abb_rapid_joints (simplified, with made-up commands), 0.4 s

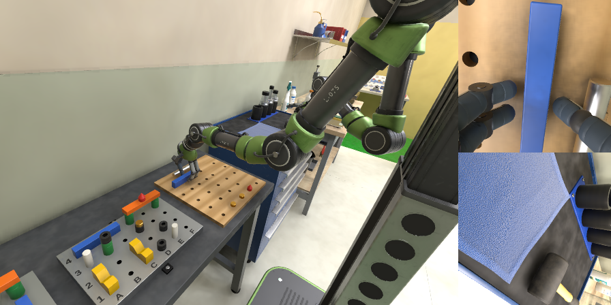R joints 31 -21 137 0 -108 -1, 382 -395 1094, 65 -37 -67, 58 -34 74, 126, tips 0 -75 146, 12 74 147, -12 74 147. L joints -9 16 67 -8 -43 -167, 623 148 891, 0 0 -100, 100 0 0, 30, tips 0 24 145, 12 -23 147, -12 -24 147. Torso joints 802. Base. Camera 80 728 1439, 45 -76 -47, -82 -56 11
T_ROB_R: MoveAbsJ [30.6,-20.5,136.6,0.4,-107.9,-0.6], v10, fine, tool0;
T_ROB_R: g_MoveTo 126.1;
T_ROB_R: Set_thumb [0.0,-74.9,145.6];
T_ROB_R: Set_index [11.5,73.7,146.7];
T_ROB_R: Set_middle [-11.5,73.7,146.7];
T_ROB_L: MoveAbsJ [-8.7,16.0,66.9,-8.1,-43.2,-167.5], v10, fine, tool0;
T_ROB_L: g_MoveTo 30.5;
T_ROB_L: Set_thumb [0.0,24.1,145.3];
T_ROB_L: Set_index [11.5,-23.2,146.5];
T_ROB_L: Set_middle [-11.5,-23.6,146.9];
Set_torso [802.4];
Set_base [0.0,0.0,0.0];

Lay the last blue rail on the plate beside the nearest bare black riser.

T_ROB_R: Set_thumb [0.0,-74.8,145.6];
T_ROB_R: Set_index [11.5,73.6,146.8];
T_ROB_R: Set_middle [-11.5,73.6,146.8];
T_ROB_L: g_MoveTo 14.9;
T_ROB_L: Set_thumb [0.0,15.8,145.4];
T_ROB_L: Set_index [11.5,-15.1,146.5];
T_ROB_L: Set_middle [-11.5,-13.9,147.0];
Set_base [0.2,0.0,0.0];
